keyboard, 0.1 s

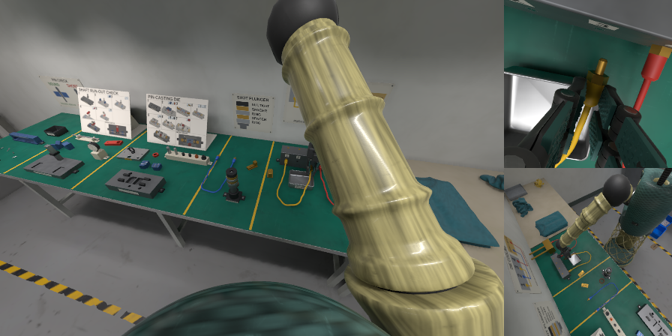R 298 610 640, 1 100 1, 96 0 -27, 15. Base. Camera 673, 0 68 73, 100 0 0

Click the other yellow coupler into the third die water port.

> f1 w3 x15
